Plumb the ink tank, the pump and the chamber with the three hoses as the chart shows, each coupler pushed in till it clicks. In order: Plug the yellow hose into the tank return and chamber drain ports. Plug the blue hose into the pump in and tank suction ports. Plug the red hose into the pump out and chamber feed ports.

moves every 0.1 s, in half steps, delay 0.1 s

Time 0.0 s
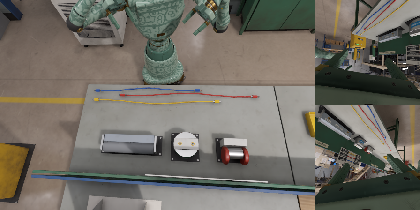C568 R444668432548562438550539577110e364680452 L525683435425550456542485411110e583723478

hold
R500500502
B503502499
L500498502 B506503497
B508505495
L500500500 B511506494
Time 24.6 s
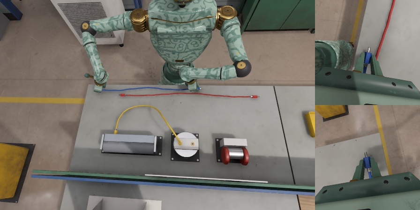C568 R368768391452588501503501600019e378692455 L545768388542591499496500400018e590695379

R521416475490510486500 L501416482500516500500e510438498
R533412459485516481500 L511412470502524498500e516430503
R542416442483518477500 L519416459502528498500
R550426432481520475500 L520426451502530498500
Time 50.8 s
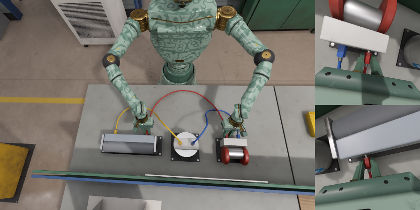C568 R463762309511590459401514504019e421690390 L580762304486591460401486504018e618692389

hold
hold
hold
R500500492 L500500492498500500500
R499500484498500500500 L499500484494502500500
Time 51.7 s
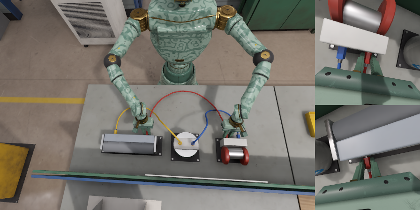C568 R463762307511590459401514504019e423691389 L580762303486590459401486504018e617693388

R499500478 L499500476
R499500478 L499500474
hold
R499500478494502500500 L499500474494500500500
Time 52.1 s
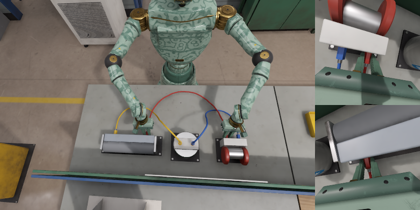C568 R463762307511591459401514504019e424691389 L580762303486590459401486504018e616694388

hold
hold
R500500486498500500500 L499500484498500500500
R500500496500500500500 L500500492500502500500
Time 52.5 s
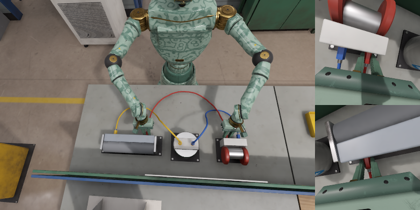C568 R463762307511591459401513504019e424691389 L580762303486590459401486504018e616693388

R500500502500500500500 L500500498
R500500506 L500500502
L500500502
hold
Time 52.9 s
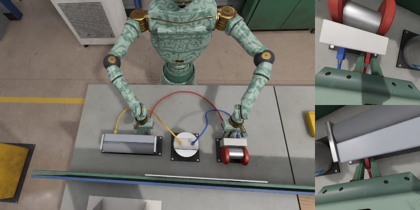C568 R463762307511590459401514504019e422690389 L580762303485590459401486505018e618693388

L500500502
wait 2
R500500504 L500500500
R500500502502500500518 L500500498502500500518
hold
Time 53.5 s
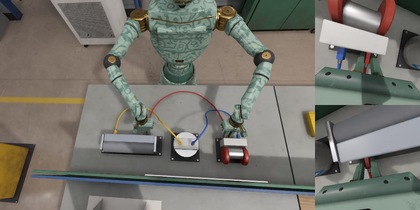C568 R463762307511590459401514504019e423690389 L580762303485590459401486505030e617693388

hold
hold
R500496502 L500496502
R498488504 L500486506
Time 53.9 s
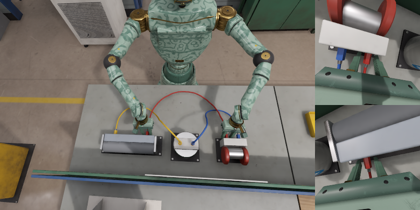C568 R463762307511591459401514504037e423690389 L580762303485590460401486505036e617693388

R496474510 L502474512
R495452522 L509452522
R491434534 L513432534
R488418546 L516418545
